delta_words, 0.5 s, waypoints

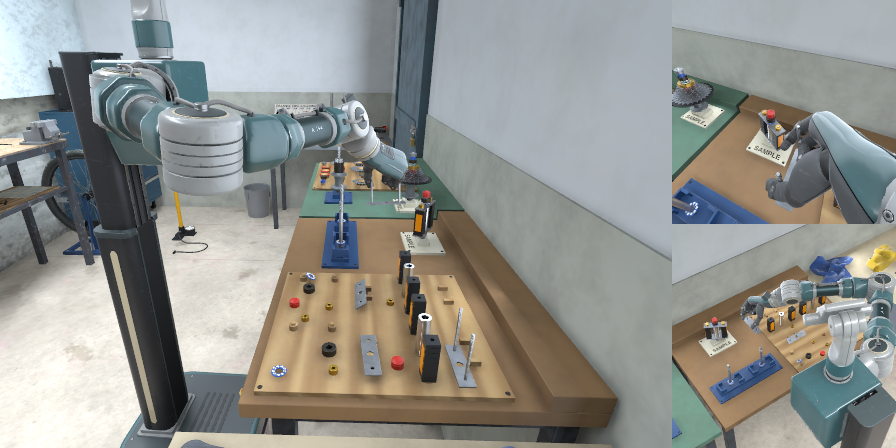R 114 253 864, -4 83 55, 100 -1 7, 28, tips 16 16 124, 16 72 124, 6 45 63, -10 43 55, -22 41 51. Base. Camera 440, 0 38 92, 100 -1 0

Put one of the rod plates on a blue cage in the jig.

R left 49 up 14 away 74 ccw 40 close 14t502518497i501488498m500500500r501499500l500500500 B500500500
